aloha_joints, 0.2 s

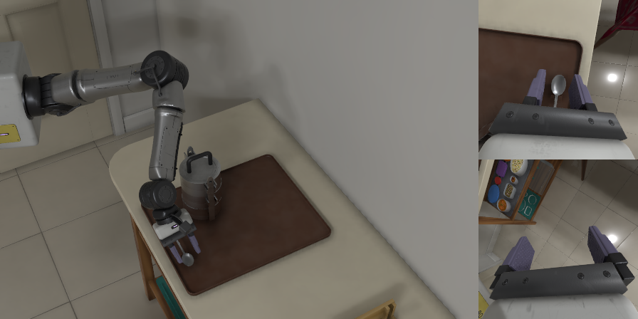R joints 78 22 -54 98 -95 88 11, 542 -8 198, 15 53 -83, 88 -46 -14, 94. L joints -36 122 9 101 -111 41 62, 543 557 66, 49 33 -81, 32 -93 -19, 42. Torso joints 169. Base. Camera 1509 548 1372, -70 11 -71, 15 99 0
[-0.620, 2.123, 0.149, 1.759, -1.936, 0.716, 1.083, 0.45, 1.367, 0.385, -0.947, 1.709, -1.665, 1.544, 0.189, 1.00, 0.169, 0.000, 0.000, 0.000]

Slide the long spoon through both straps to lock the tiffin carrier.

[-0.647, 2.135, 0.154, 1.763, -1.981, 0.726, 1.121, 0.45, 1.367, 0.385, -0.947, 1.708, -1.664, 1.545, 0.189, 1.00, 0.169, 0.000, 0.000, 0.000]
